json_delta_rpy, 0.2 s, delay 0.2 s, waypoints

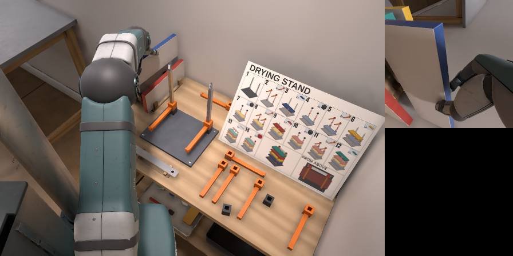R 46 785 207, 52 49 -70, -75 65 -11, 4, tips 16 33 124, 16 60 125, 6 45 62. Base. Camera 189 -80 874, 0 61 -79, 100 1 1

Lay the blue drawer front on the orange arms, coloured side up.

{"arm": {"position": {"x": 0.1, "y": -19.9, "z": 29.8}, "rotation": {"roll": 0.0, "pitch": -0.1, "yaw": -0.1}, "grip": 0.00, "thumb": {"thumb_x": 2.4, "thumb_y": 24.8, "thumb_z": -9.7}, "index": {"index_x": 5.2, "index_y": -25.9, "index_z": -11.9}, "middle": {"middle_x": -0.1, "middle_y": -0.3, "middle_z": 0.6}}}
